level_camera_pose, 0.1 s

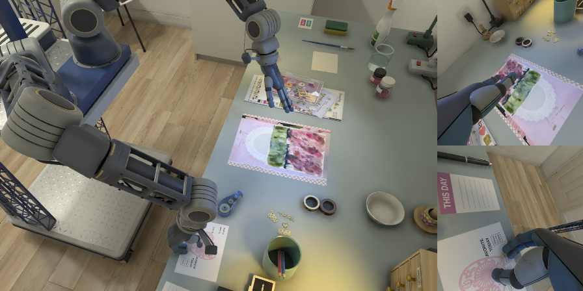R -76 796 292, 34 94 4, -93 34 -13, 27, tips 13 19 105, 19 59 105, 5 59 105, -9 34 55. L 128 674 706, -38 92 -7, -84 -31 45, 41, tips 57 -74 72, 29 -122 79, 4 -132 82, -19 -122 82. Camera 817, -1 79 61, 100 1 0
R481699323534594504407534487027t500500500i500500500m500500500r500500500 L532669426462592493416469545041t500500500i500500500m500500500r500500500

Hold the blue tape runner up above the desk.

R477697323535594504407535485069t500478500i500522500m500522500 L532669426462592493416469545040i500499500m500501500r500498497
